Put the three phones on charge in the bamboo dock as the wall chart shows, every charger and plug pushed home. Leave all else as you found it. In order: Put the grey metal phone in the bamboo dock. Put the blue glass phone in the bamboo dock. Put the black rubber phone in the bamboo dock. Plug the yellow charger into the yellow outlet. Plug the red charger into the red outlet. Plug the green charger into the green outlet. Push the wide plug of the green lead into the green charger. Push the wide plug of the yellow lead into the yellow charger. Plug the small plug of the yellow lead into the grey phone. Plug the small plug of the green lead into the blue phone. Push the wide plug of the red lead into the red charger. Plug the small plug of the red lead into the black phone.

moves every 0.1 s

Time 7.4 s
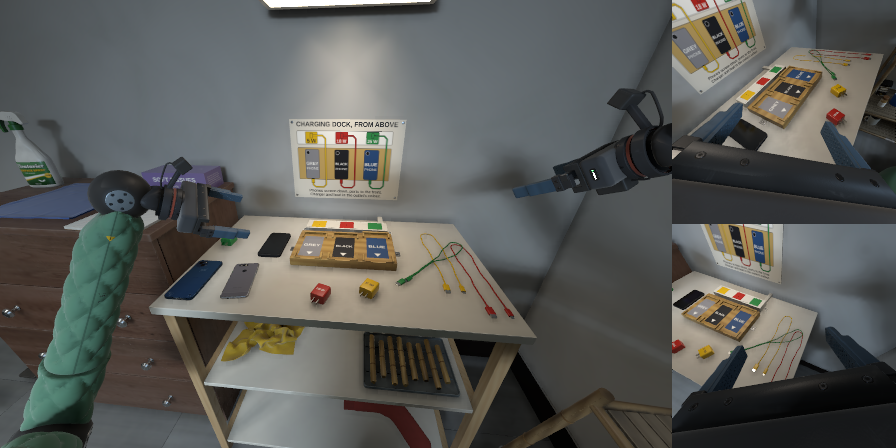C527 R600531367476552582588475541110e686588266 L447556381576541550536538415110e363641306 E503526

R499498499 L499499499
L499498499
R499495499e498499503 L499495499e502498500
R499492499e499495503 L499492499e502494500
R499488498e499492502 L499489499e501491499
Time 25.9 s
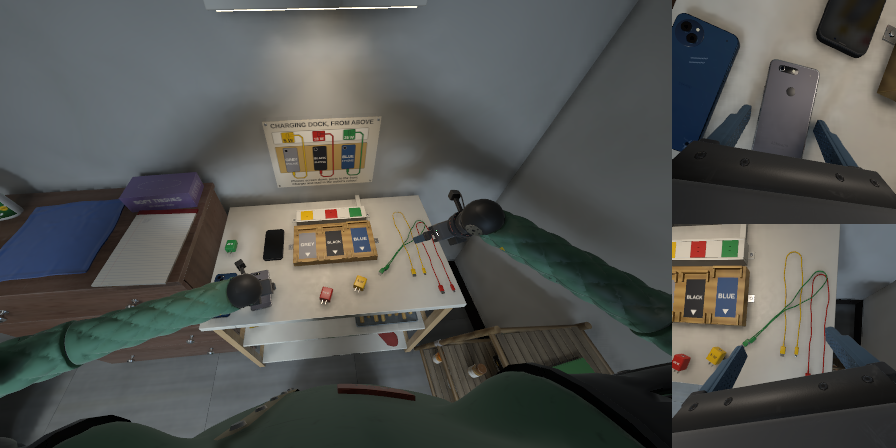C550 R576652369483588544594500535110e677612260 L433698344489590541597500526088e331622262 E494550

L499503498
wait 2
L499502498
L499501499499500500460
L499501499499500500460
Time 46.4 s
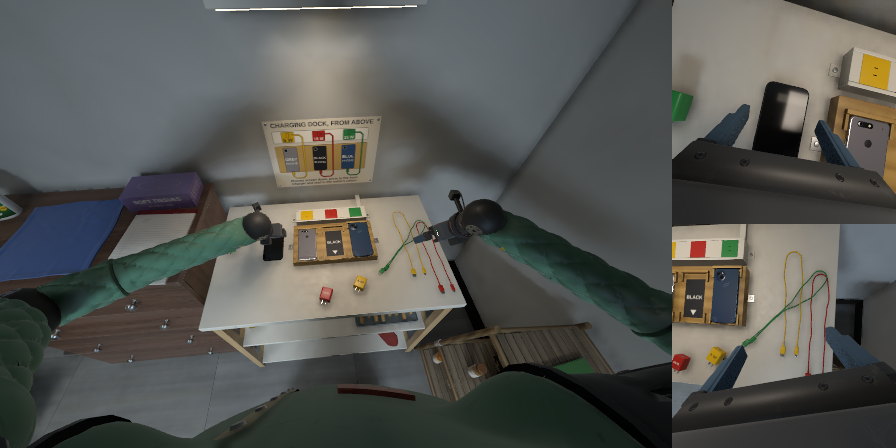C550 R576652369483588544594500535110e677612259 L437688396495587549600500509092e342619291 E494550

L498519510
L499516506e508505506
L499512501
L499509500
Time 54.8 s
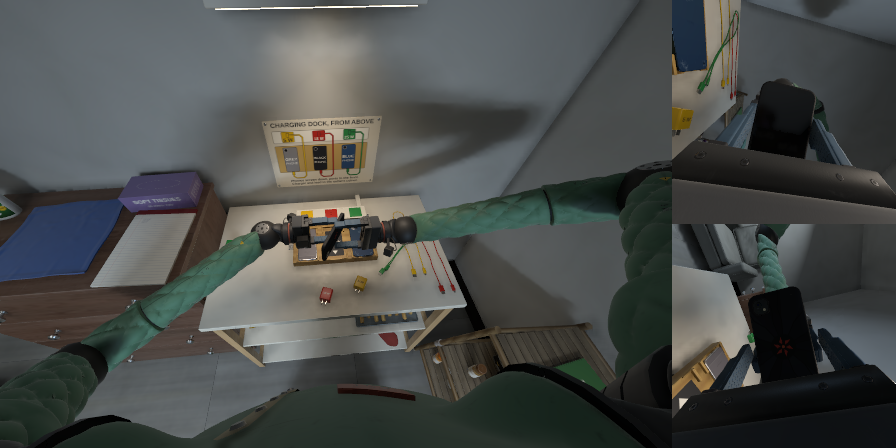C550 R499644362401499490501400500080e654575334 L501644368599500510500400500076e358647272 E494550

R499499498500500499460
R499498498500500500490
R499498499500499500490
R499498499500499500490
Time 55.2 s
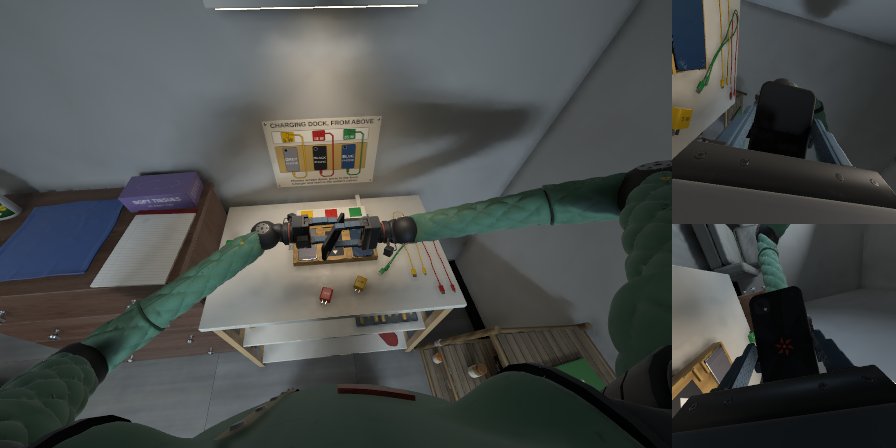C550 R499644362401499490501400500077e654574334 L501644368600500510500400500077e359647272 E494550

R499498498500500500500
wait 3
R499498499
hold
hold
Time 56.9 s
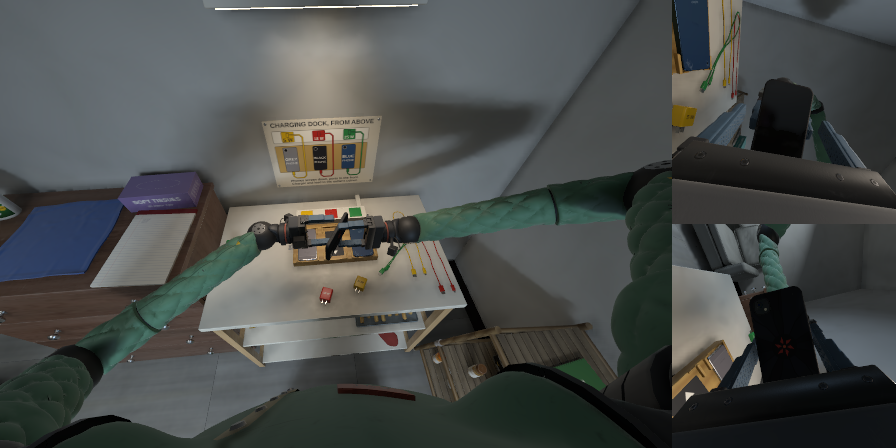C550 R503644362401500490500400500076e655573333 L498644368599500510500400500102e357646270 E494550

R522501503494505501500 L470498495501500502500
R515505504488512502500 L465500494502500506500
R504508506483518503500 L463501494503499511500
R498510507480520503500 L463501493505498518500
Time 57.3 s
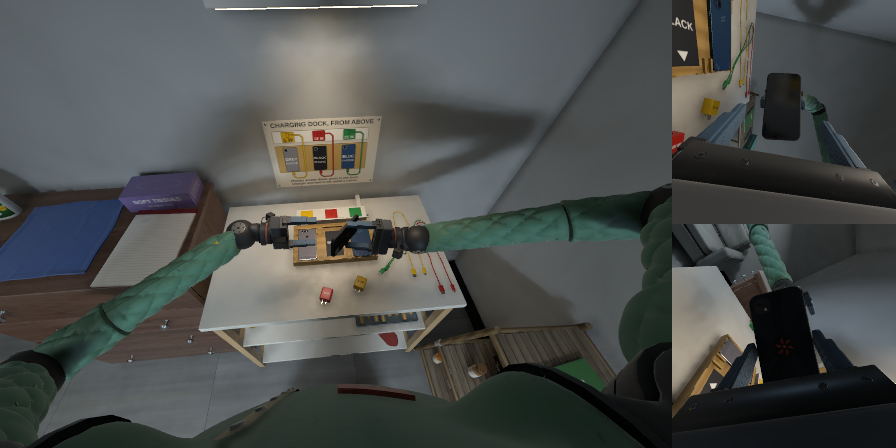C550 R508647365400497509505402519076e661578325 L483645366599512511512401497102e346638266 E494550

R496510507479520503500 L464502492507497523500
R496510507479521503500 L465502492507497525500
R497510506480520503500e502539475 L468503491507498525500
R497509505482519503500e499536479 L470502492507498524500
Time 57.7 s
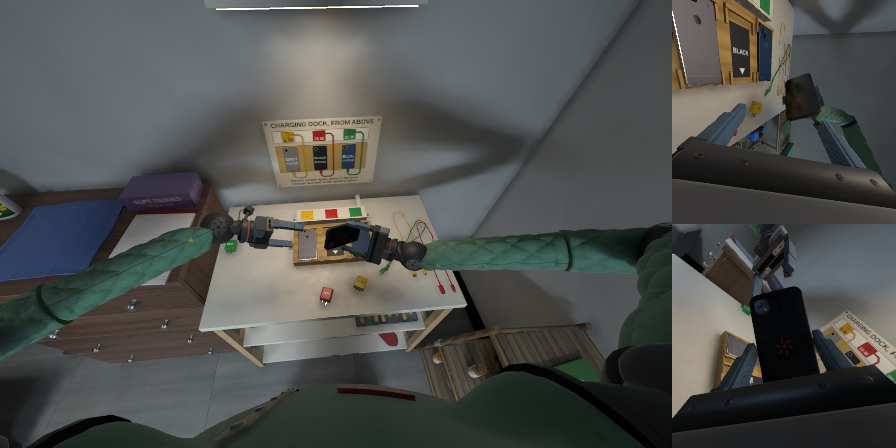C550 R507652369408500538518412545076e665594313 L469646363588545518547413488102e328614269 E494550

R497508505483517503500 L471503492506497523500
R497508504484516503500 L472503492506497523500
R496507505484517503500e491517499 L472502492507498524500
R496508505483518503500e487508512 L471502492507498524500
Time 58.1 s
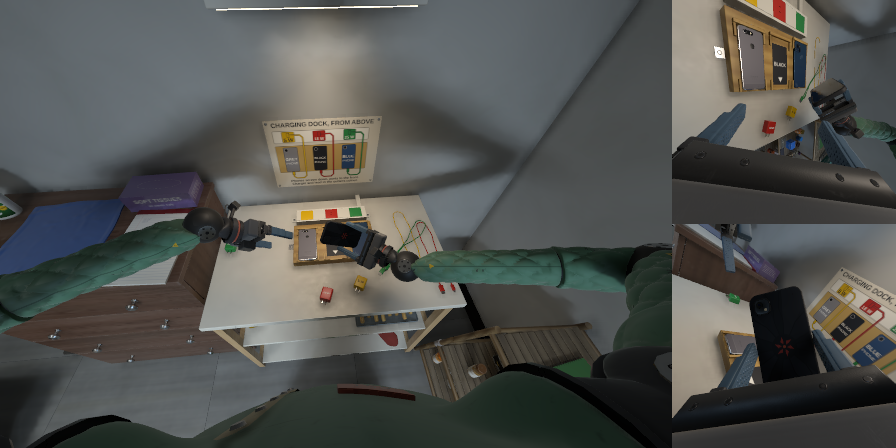C550 R506655371418507556532424557076e663604308 L458648360570567526571432483102e321600268 E494550

R496509506482518502500e485503519 L469502493507497525500
R496510507479520502500e482505521 L466504491507497527500
R496511508477522503500e479508522 L461503490508496529500
R496511506477522503500 L457504489508496529500
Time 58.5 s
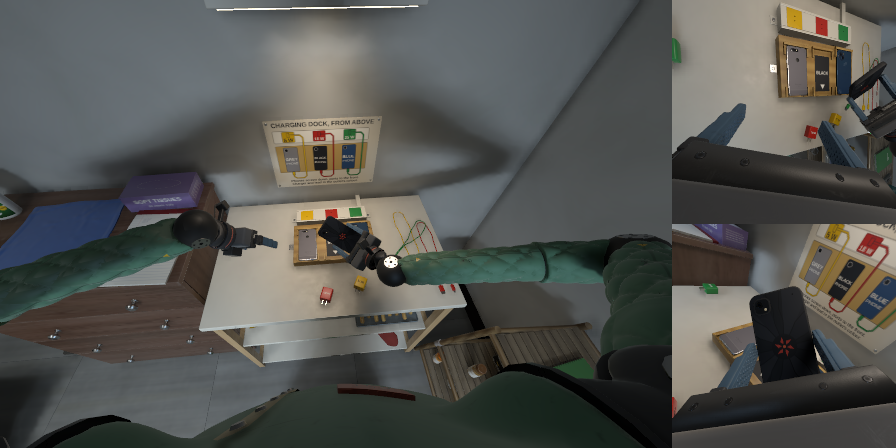C550 R505661375439527575556448564076e657606315 L441650357533586539594472482102e318594266 E494550

R496511506477522503500 L456504488508497528500
R496511507477522503500 L465502491506498521500
R495511507477523503500 L476501493504498514500
R496511507477523503500 L489501496501499507500
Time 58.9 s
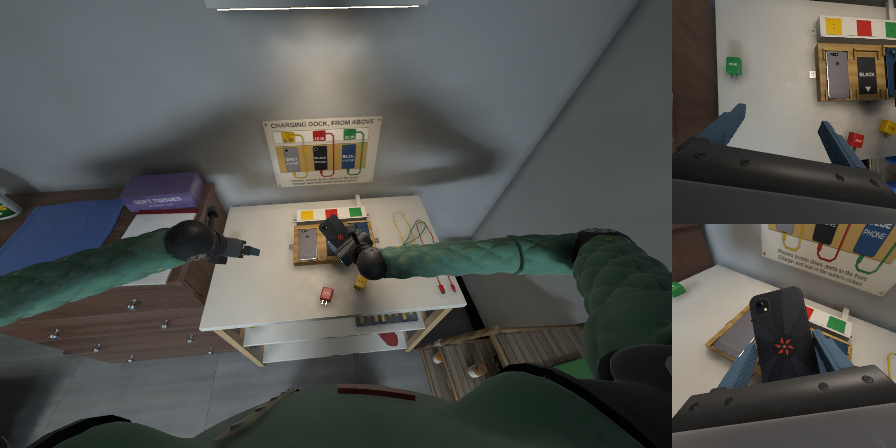C550 R503666379463552577578472556076e647611323 L427651354508588547599499484102e316591263 E494550

R496511508476524503500 L497500498500500503500
R497511508477523503500
R497511508477522503500
R496511507477522503500
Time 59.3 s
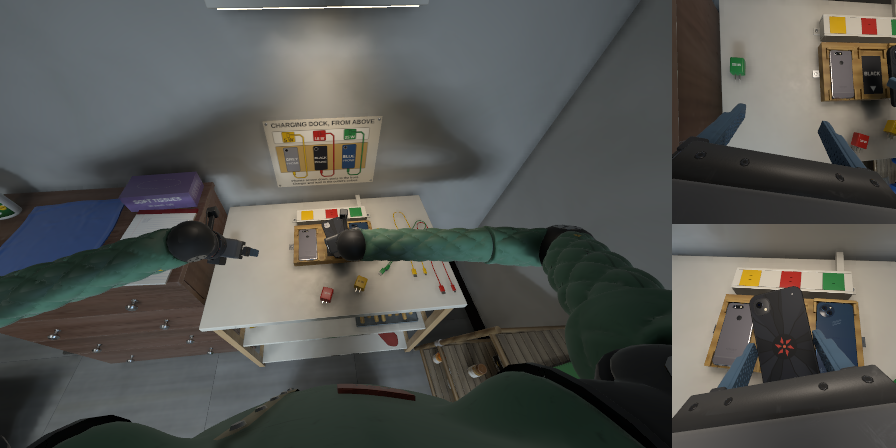C550 R502672382485575564594492533076e636616330 L427651353507588547599500484102e316591262 E494550

R496511508479521503500 L502498498
R494518512482518502500
R493525516487514502500
R496524511493507501500
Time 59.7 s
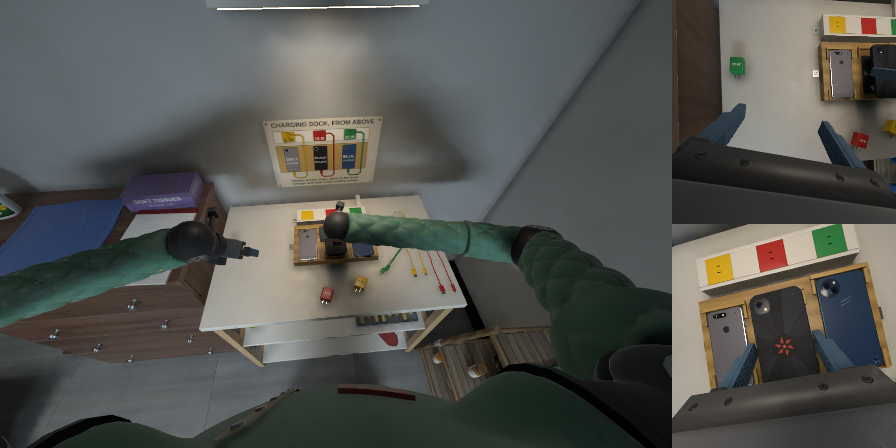C550 R499682388496589546600500510076e625621334 L428651353508588547599500484102e317591262 E494550

R499519503
R501509500
hold
R501498499
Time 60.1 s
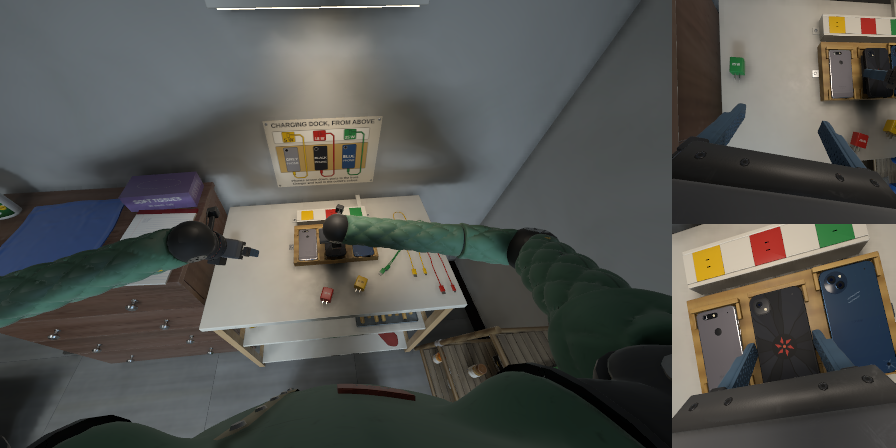C550 R499686389496589546600500510076e623623334 L428651353508588547599500484102e316591262 E494550

hold
hold
hold
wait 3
R502497498 L502499499
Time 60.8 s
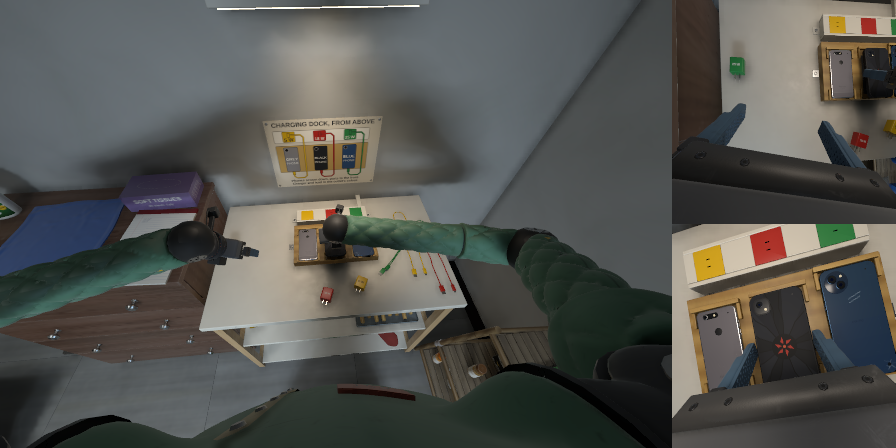C550 R499686389496589546600500510076e623623334 L428651353508588547599500484102e317591262 E494550

R503497499 L503499499
R503498499
R502498499
hold
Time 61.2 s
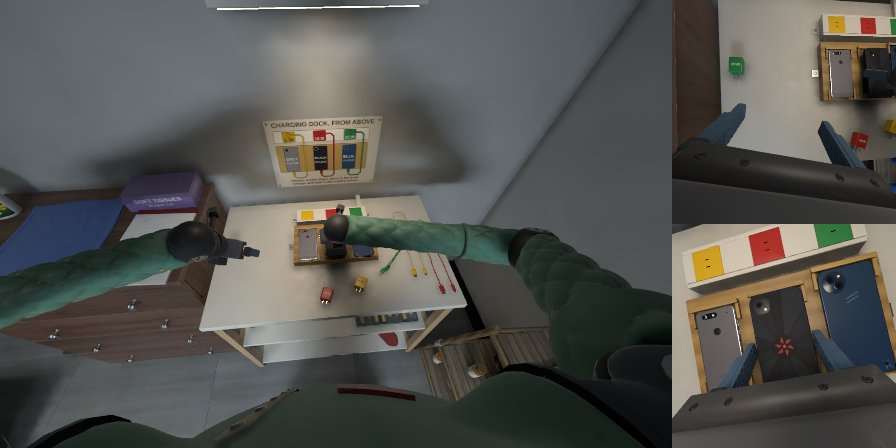C550 R500686388496589546600500510076e624623333 L428651353508588547599500484102e317592263 E494550

hold
R501501499
R502505498501501500500
R502506498
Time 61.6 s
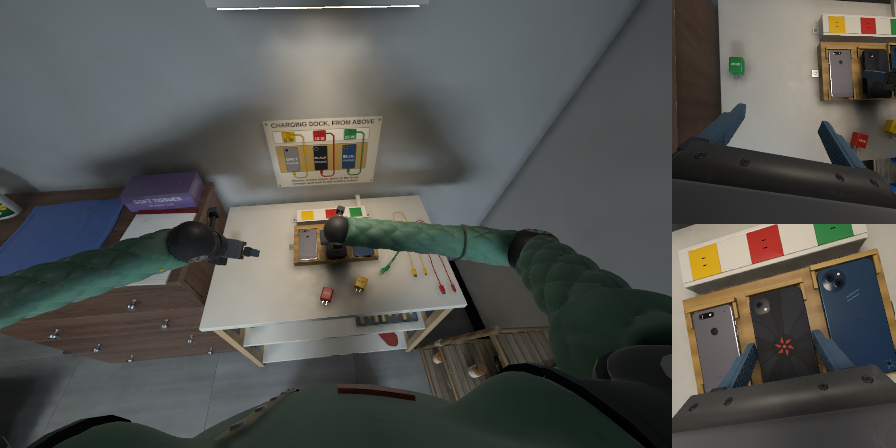C550 R500687388496589546600500509076e624624333 L428651353508588547599500484102e317592262 E494550

R501504499
R500501501
R500501503 L502499499
R500501504
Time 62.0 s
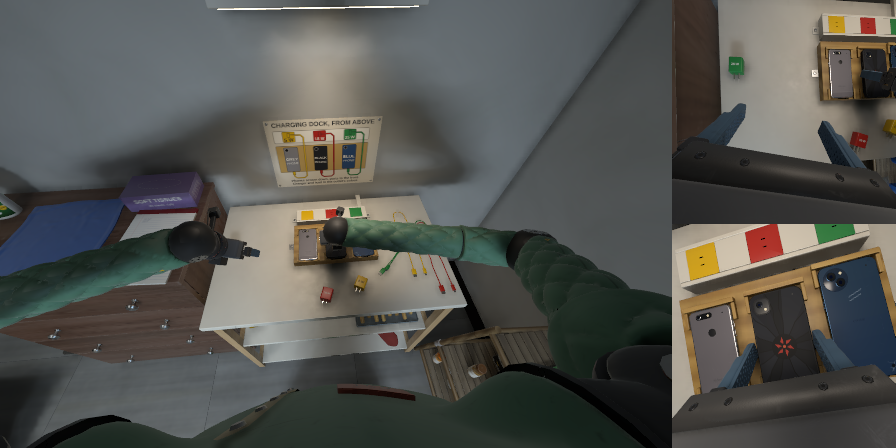C550 R500689389496589546600499509077e623624333 L428651353508588547599500484102e317592263 E494550

R501500503
R501499501502500501500
R501500499503500501500
R501501498504500501500
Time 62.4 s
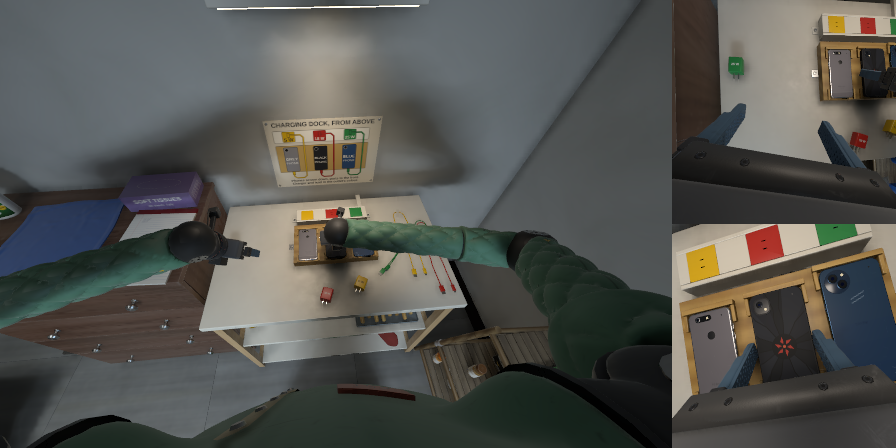C550 R500689390495587548600500509076e623624333 L428651353508588547599500484102e317592263 E494550

R501501497503500500500
R501500498502500500500
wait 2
R501500498
R501501498
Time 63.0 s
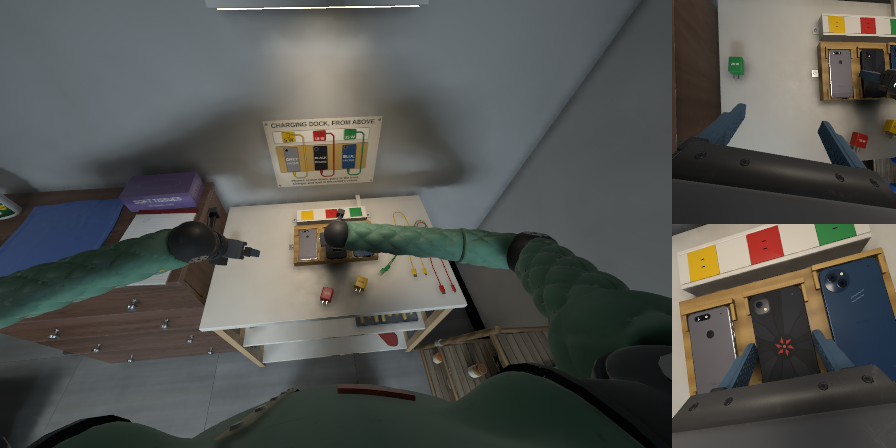C550 R500690389496586550600500509076e624625332 L428651353508588547599500484102e317592263 E494550

hold
hold
R501500499
R501499499500500500514
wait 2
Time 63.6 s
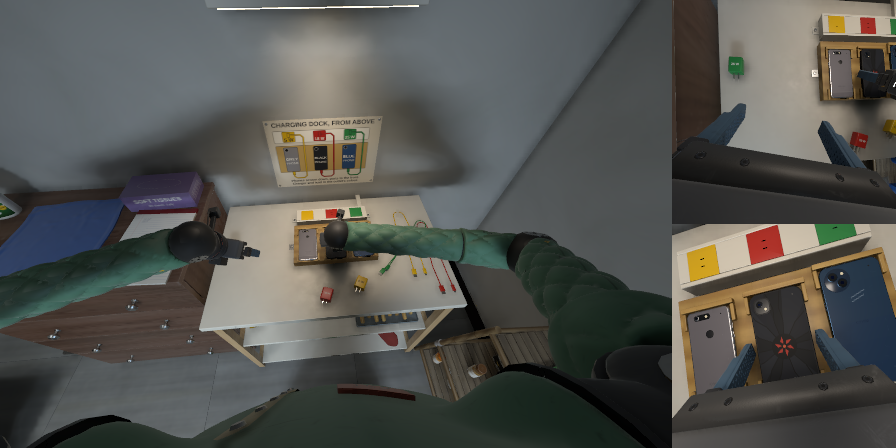C550 R500690390496586550600500509084e624625332 L428651353508588547599500484102e317592263 E494550

hold
hold
hold
R501492499
R501485498
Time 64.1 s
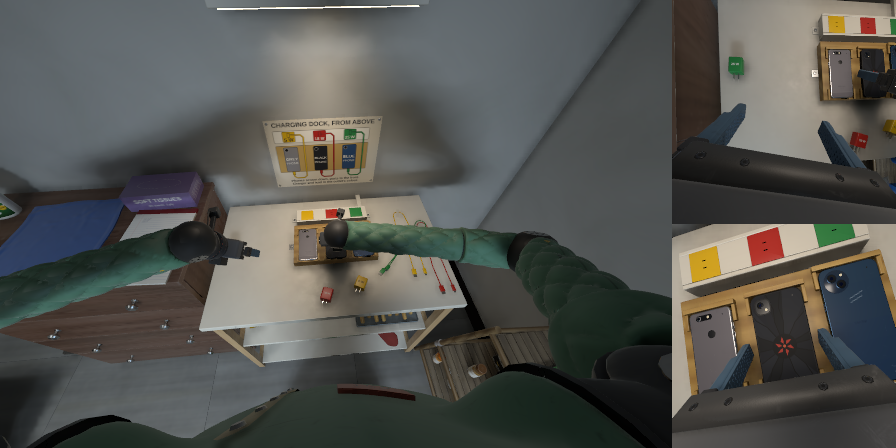C550 R500688389496586550600500509091e624625332 L428651353508588547599500484102e317592263 E494550

R504478493496502501500
R509475486490505501500
R515476477482508500500
R519478469476511500490
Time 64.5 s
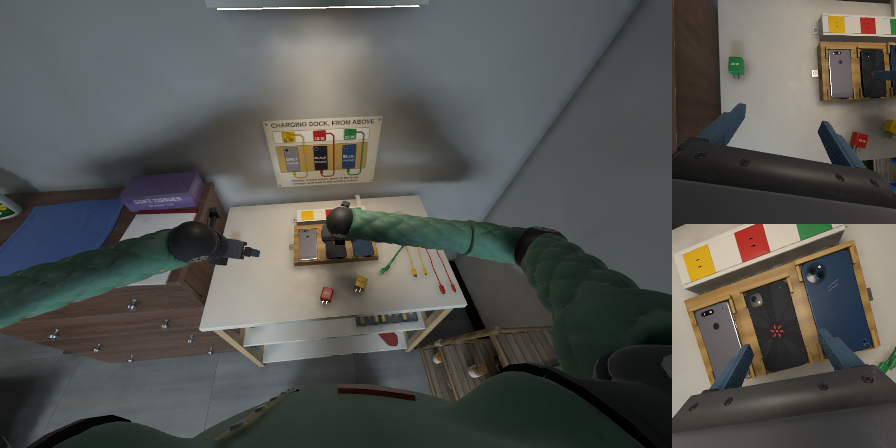C550 R504679382499594534600501500091e627621333 L428651353508588547599500484102e317592263 E494550

R521484464473512501500
R522490462472512502481
R522497463474512503500
R522503463474512504494
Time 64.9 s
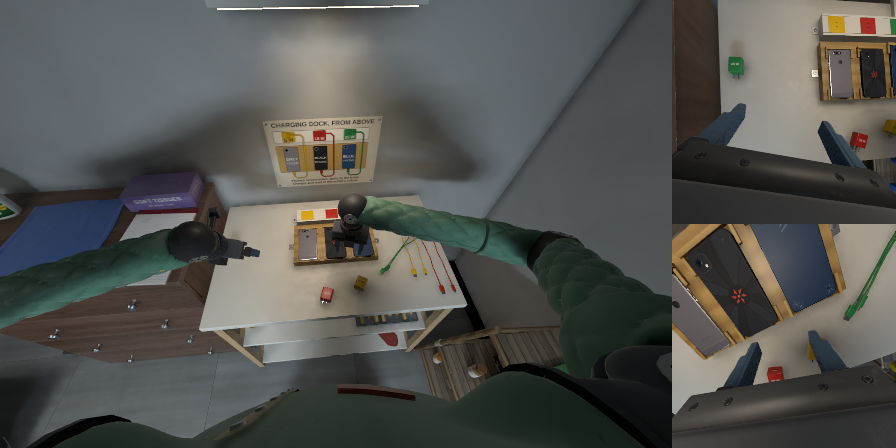C550 R513676367497600496598502482060e632621329 L428651353508588547599500484102e317592263 E494550

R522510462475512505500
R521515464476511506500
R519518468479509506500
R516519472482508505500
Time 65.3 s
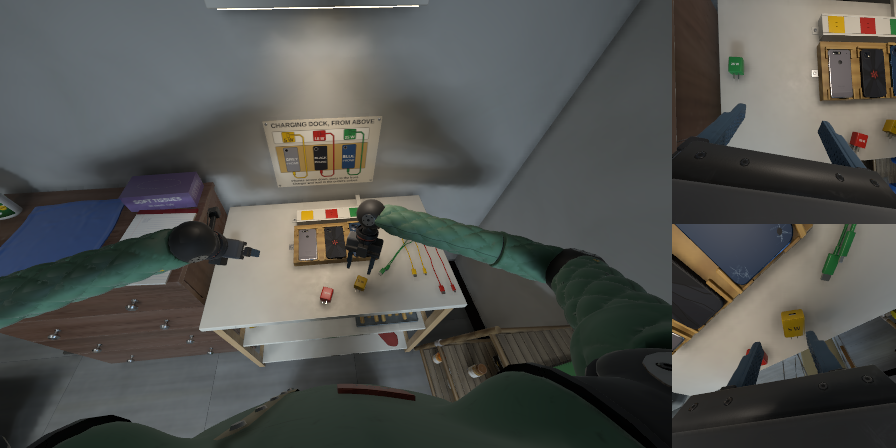C550 R520682353487593465594501467060e641624318 L428651353508588547599500484102e316592263 E494550

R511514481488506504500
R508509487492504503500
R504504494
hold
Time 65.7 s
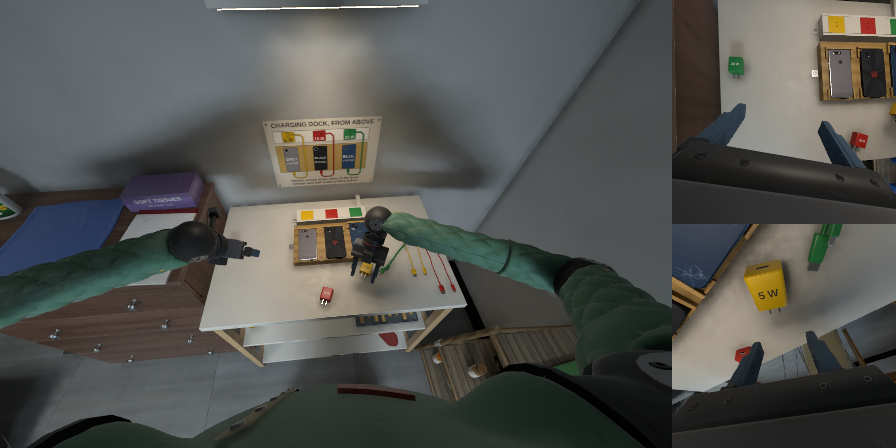C550 R523686349482588457593501462060e644626313 L428651353508588547599500484102e316592263 E494550

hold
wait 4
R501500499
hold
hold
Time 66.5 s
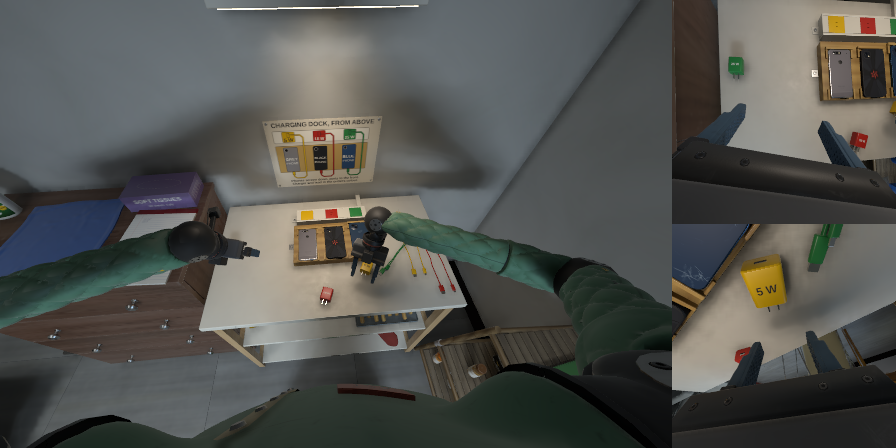C550 R523686349482588457593501462060e644626313 L428651353508588547599500484102e316592263 E494550

hold
R502499503500498500495
R503499507500496500500
R506499514500493500500
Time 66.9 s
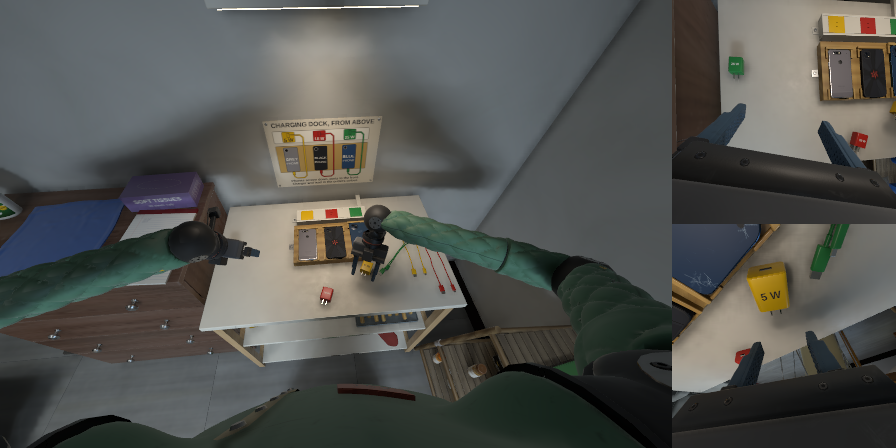C550 R524687351484588456594501466055e643625314 L428651353508588547599500484102e316592263 E494550

R509500521500490500500
R510500525500488499500
R510501525500487499500
R508504518500491500500
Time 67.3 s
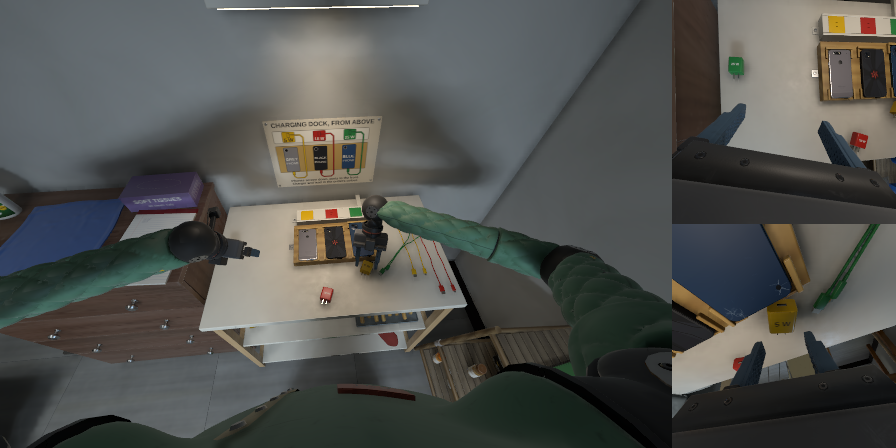C550 R528687361492588454599500483055e639623320 L428651353508588547599500484102e317592263 E494550

R506507510500495500500
R503509503 L501498498
R501511500
R501512499
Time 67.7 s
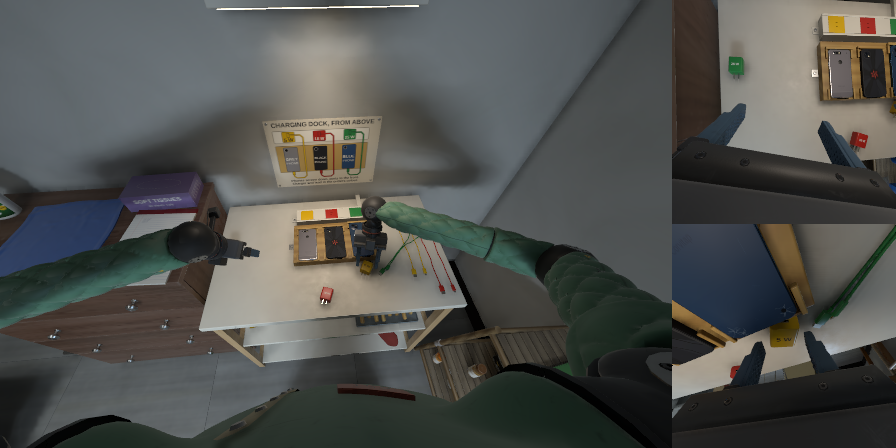C550 R528691363493588453599500486055e638624321 L428651353508588547599500484102e316592262 E494550

R501511499
R501510499500499500500
R501508500
R501505500
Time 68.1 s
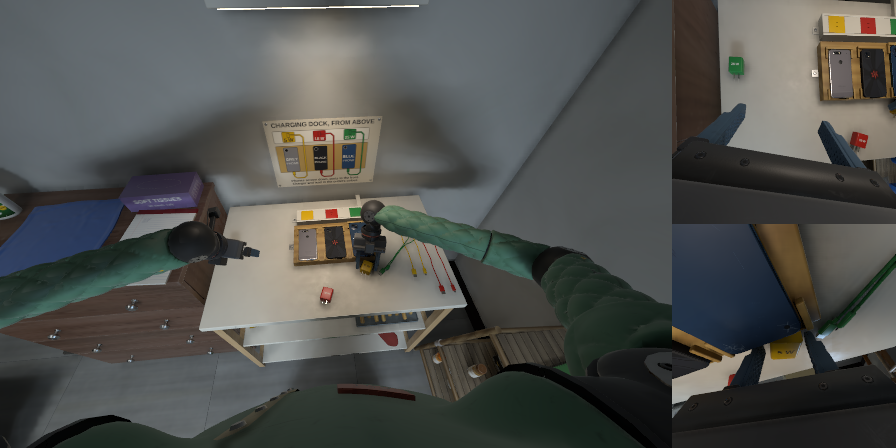C550 R529696363494588453599500486055e636626321 L428651353508588547599500484102e316592262 E494550

R501503499
hold
hold
R501498499500500500460
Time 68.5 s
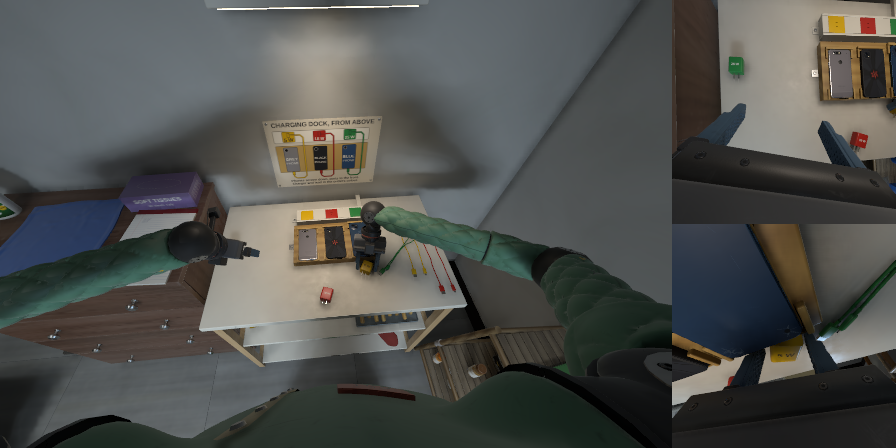C550 R529697363494588453599500486055e636626321 L428651353508588547599500484102e316592263 E494550

R501498499500500500460
R501499500501500500460
R501499500501500500490
R501499499500500500490
R501499499500500500490
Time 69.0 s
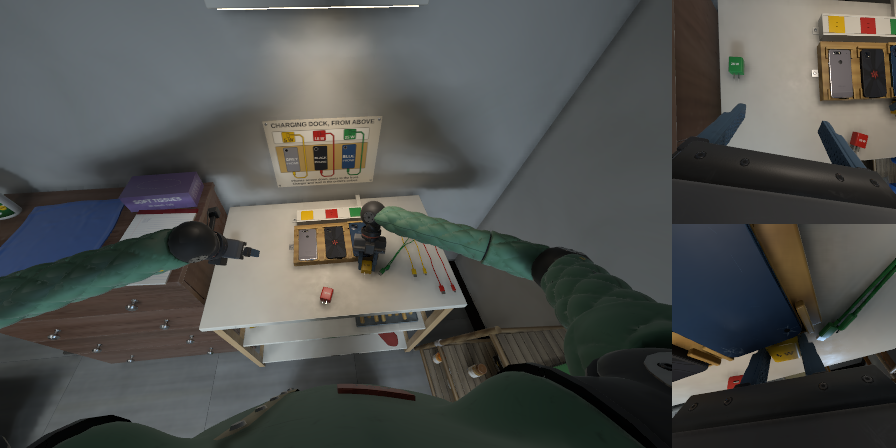C550 R529697363494588453599500486038e636626321 L428651353508588547599500484102e316592263 E494550

hold
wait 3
R501492498
R501485496500501500500
R500478496501505500500
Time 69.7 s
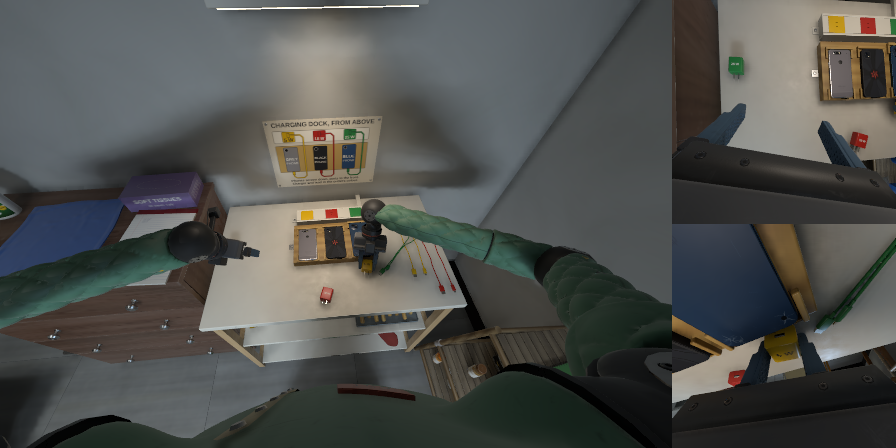C550 R529693362494588454599499485038e637625321 L428651353508588547599500484102e317592262 E494550

R498474497503510499500
R495476502505518498500
R492482507507525498500
R491486509508529497500
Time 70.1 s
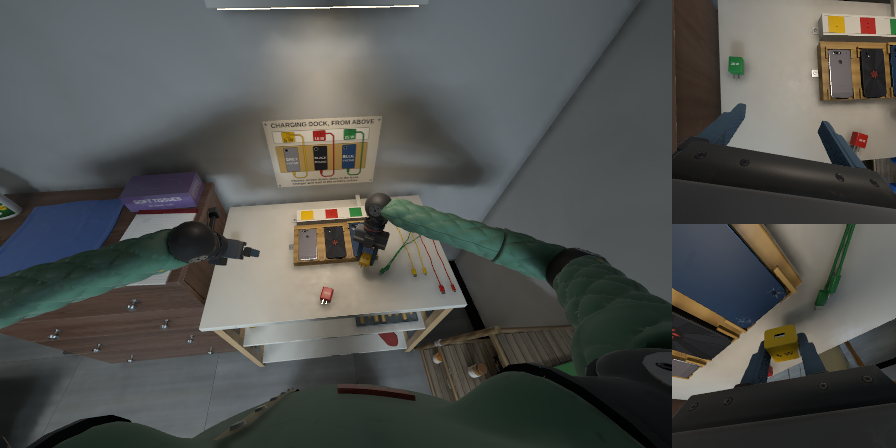C550 R526685364486592463592499461038e641623318 L428651353508588547599500484102e316592263 E494550

R491487510508530496500
R490488510507530495500
R489487511507531494500
R489488511506530493500
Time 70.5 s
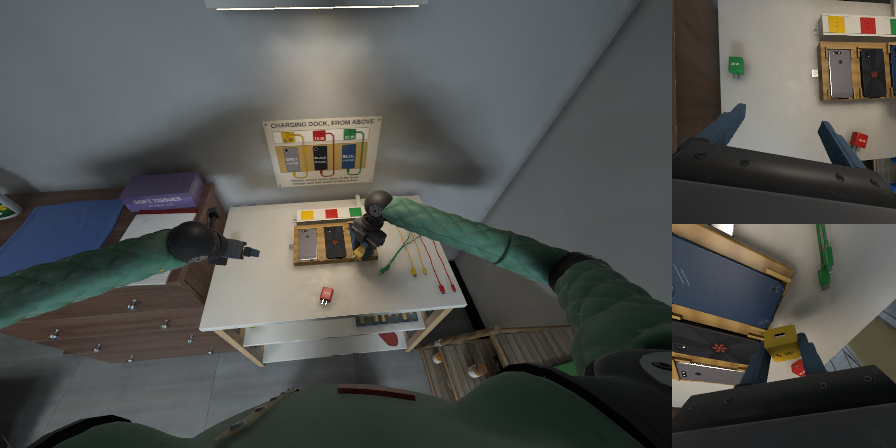C550 R521679369480597483561499421038e642625316 L428651353508588547599500484102e316592263 E494550

R489489511505530492500
R489490511504530492500
R489490512504530491500
R489491512502530491500
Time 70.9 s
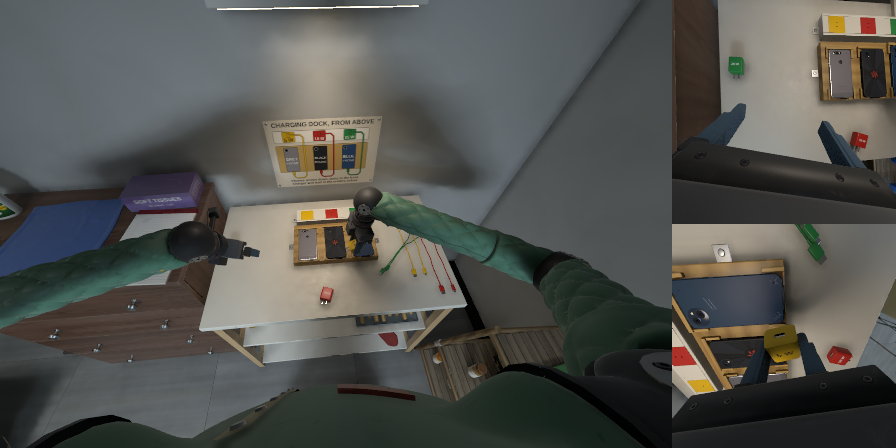C550 R516676375489599496521499402038e636628319 L428651353508588547599500484102e317592263 E494550

R489491512501531491500
R489492512501530491500
R489491512500531490500
R489492512498531490500e466506519
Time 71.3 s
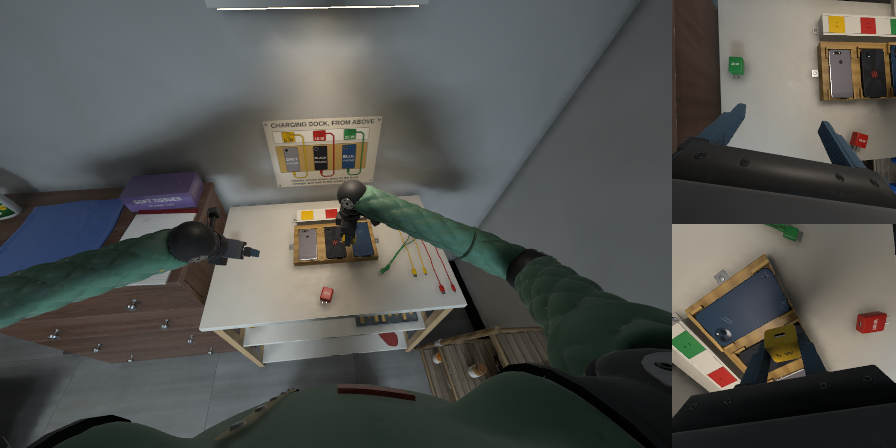C550 R511673380501600498476499403038e624633324 L428651353508588547599500484102e317592263 E494550

R488493512497530491500e471492528
R488494513496530492500e477477536
R489493514495530492500e480469539
R489493513494530493500e480467537
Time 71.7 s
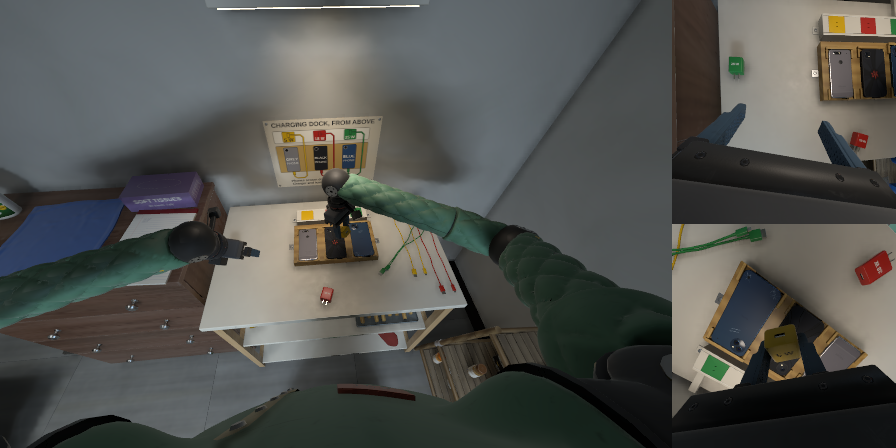C550 R506671386512599489436499423038e615625337 L428651353508588547599500484102e317592263 E494550

R488494512494530494500e481467534
R488494513493531495500e481469530
R488495513492532495500e479481522
R488495513491531496500e479486517
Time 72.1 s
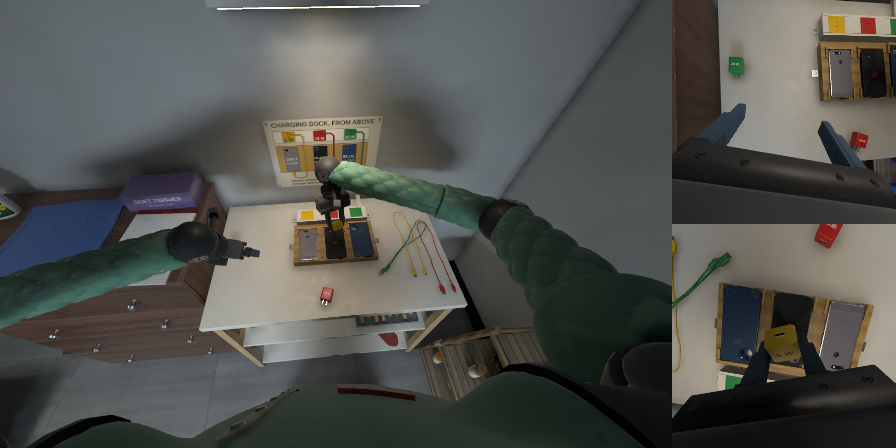C550 R500669392511595472408499461038e608613349 L428651353508588547599500484102e317592262 E494550

R488496512491531497500e481494511
R488496514491531499500e482502506
R488498512491530500500
R488497513491530500500
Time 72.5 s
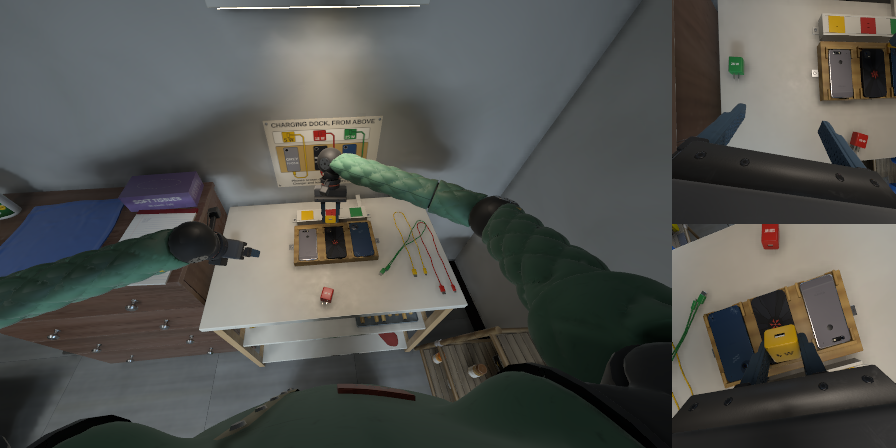C550 R495668397497590457400499505038e603613351 L428651353508588547599500484102e317592262 E494550

R487498513491530501500
R488499512491530503500
R488499512492530504500
R488499513493530504500
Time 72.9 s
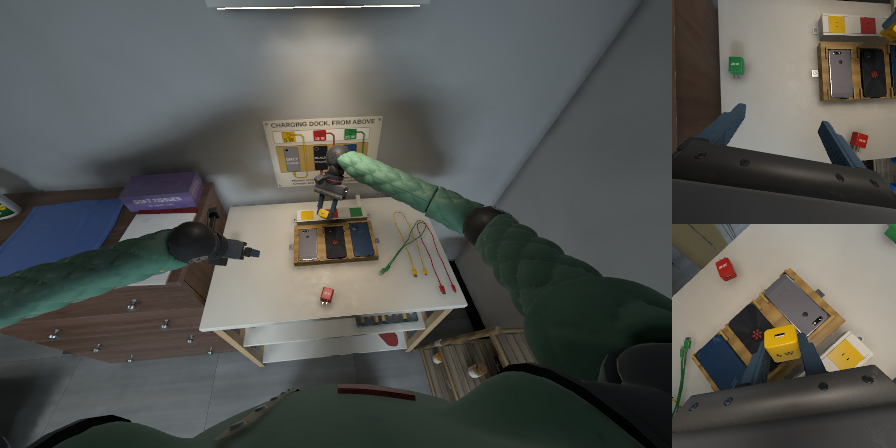C550 R490668403476585452410499543038e601619348 L428651353508588547599500484102e317592262 E494550

R487499513493531505500
R488500513493531506500e497523484
R488500513494530507500
R487501513495530508500
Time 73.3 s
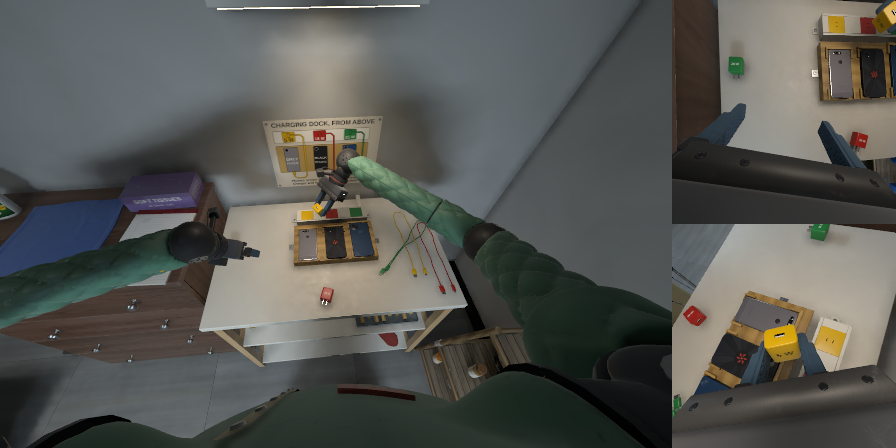C550 R483669410446576463443500582038e602628341 L428651353508588547599500484102e317592262 E494550

R486501514495531509500
R485502516496530509500
R483504518498529509500
R478507523499522507500
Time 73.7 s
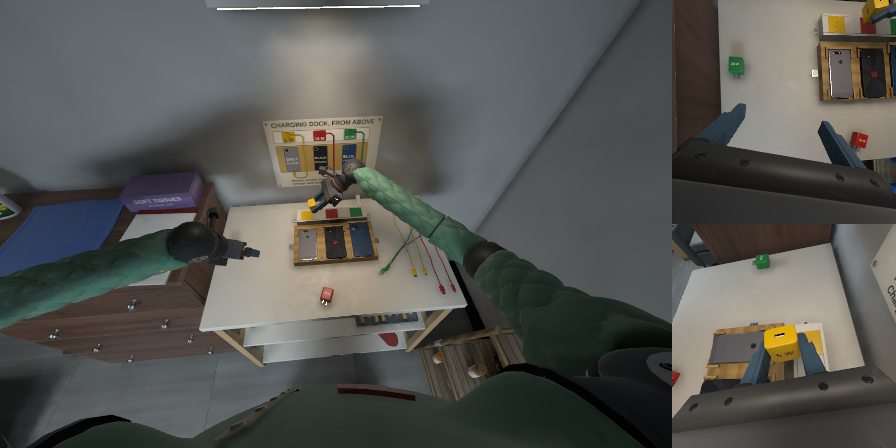C550 R476671417426566486482500598038e603637333 L428651353508588547599500484102e317592262 E494550

R475512526500515504500
R479517519500507502500
R487523508e478504504
R495519501
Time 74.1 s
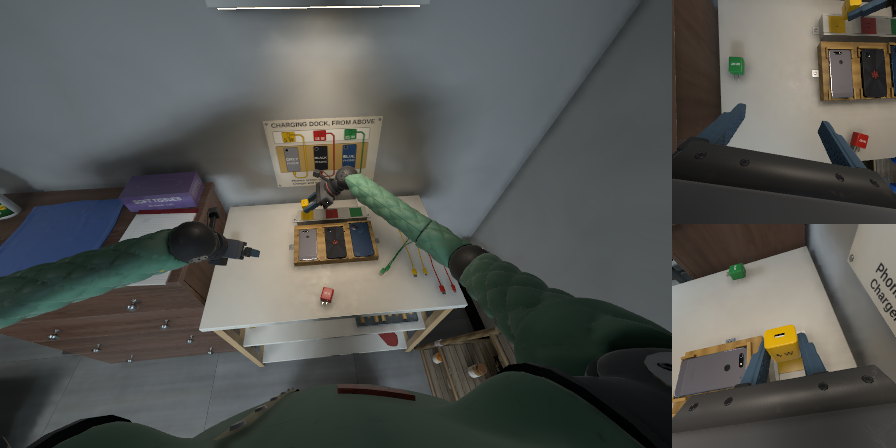C550 R469679424423564492491501600038e595641332 L428651353508588547599500484102e317592262 E494550

R498511499
R500504498
hold
R501499499
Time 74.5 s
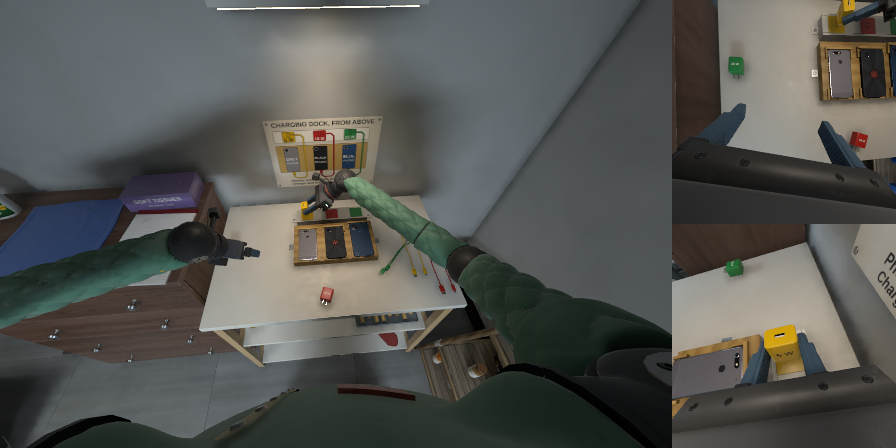C550 R468681424423564493491500600038e593642332 L428651353508588547599500484102e317592262 E494550

hold
hold
hold
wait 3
R502497499
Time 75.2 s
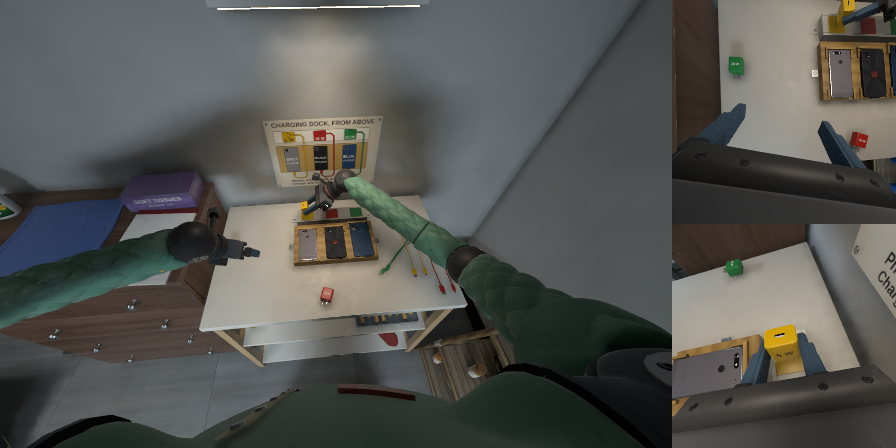C550 R468682424424564493491501600038e593642332 L428651353508588547599500484102e317592262 E494550

hold
R501498499
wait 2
R501501498501500500500
R500504498
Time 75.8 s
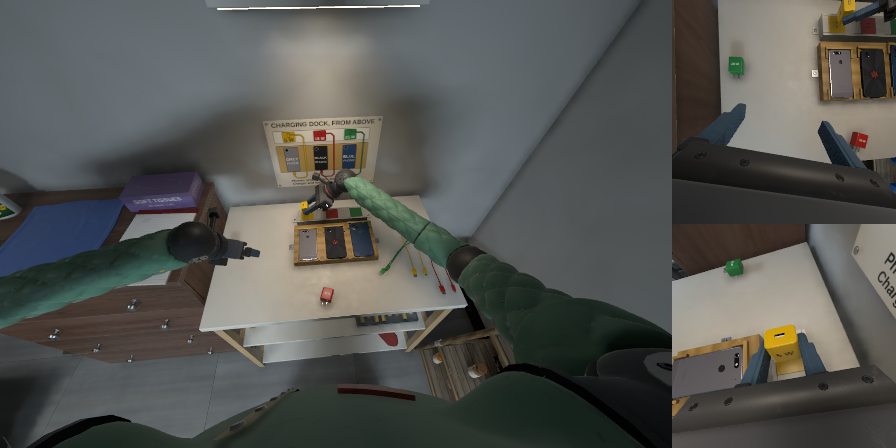C550 R468682424424564493491500600038e593642332 L428651353508588547599500484102e317592262 E494550

R500505498
R500503499
hold
R501499500
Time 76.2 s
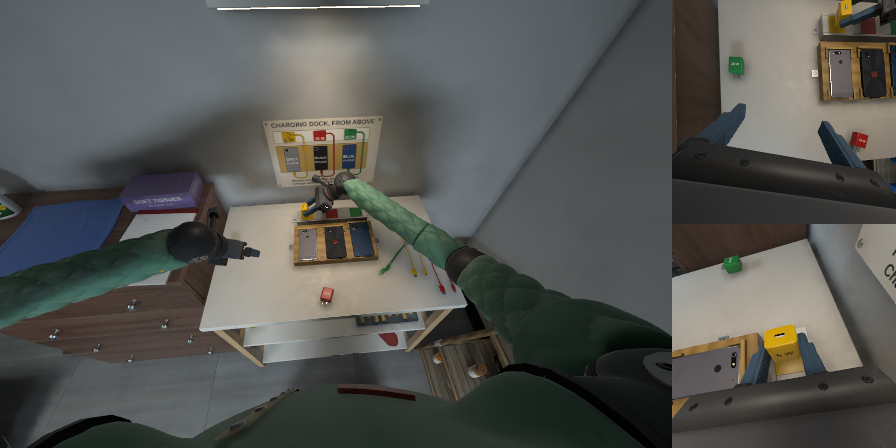C550 R467684424424564493491500600038e592642332 L428651353508588547599500484102e317592262 E494550

R500499501
hold
R500498500
R500498501
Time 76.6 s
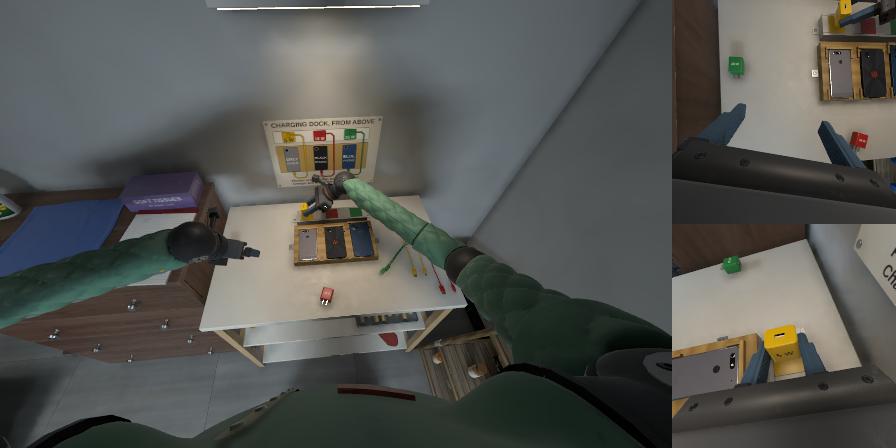C550 R467684425424564493491500600038e592642332 L428651353508588547599500484102e317592262 E494550

R499499501
R499499500
R499498500501500500500
R498498499
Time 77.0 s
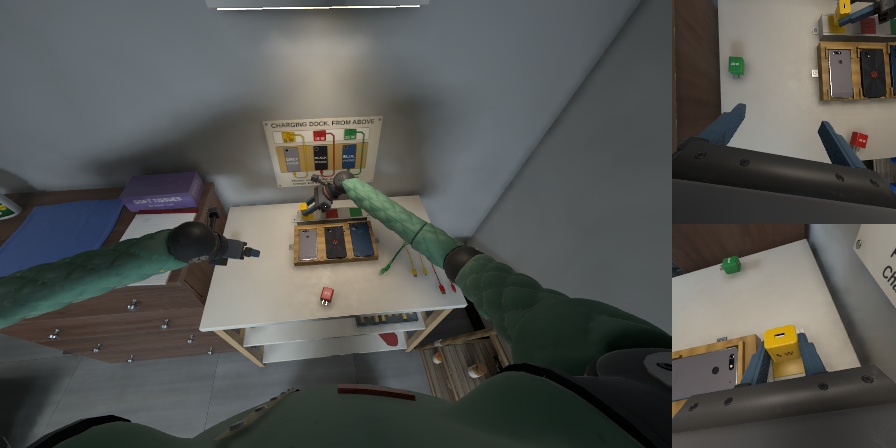C550 R467684425424564493491500600038e591642333 L428651353508588547599500484102e317592263 E494550

R498499499500500502500
R500499498500500504500
R503499497500500508500
R504499497499500511500
